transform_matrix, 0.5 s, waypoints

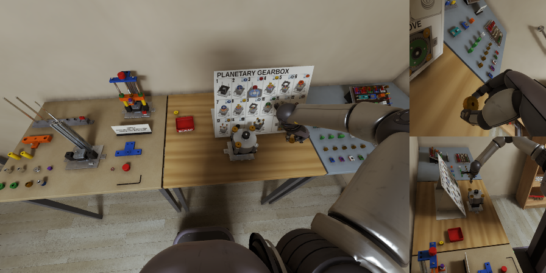R 469 -406 79, 0 0 -100, -12 -99 0, 12, tips 13 22 105, 13 56 105, 5 37 57, -9 35 50. Base. Camera 121 -7 669, 55 -4 -83, -7 -100 0
matrix: 0.993 -0.116 -0.004 0.469 -0.116 -0.993 0.002 -0.406 -0.004 -0.001 -1.000 0.079; gripper: 0.012; thumb: 0.013 0.022 0.105; index: 0.013 0.056 0.105; middle: 0.005 0.037 0.057; ring: -0.009 0.035 0.050
base: 0.000 0.000 0.000

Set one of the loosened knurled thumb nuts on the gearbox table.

matrix: 0.871 -0.491 0.004 0.476 -0.491 -0.871 -0.003 -0.442 0.005 0.001 -1.000 0.017; gripper: 0.000; thumb: 0.014 0.030 0.103; index: 0.014 0.049 0.103; middle: 0.005 0.037 0.056; ring: -0.009 0.036 0.049
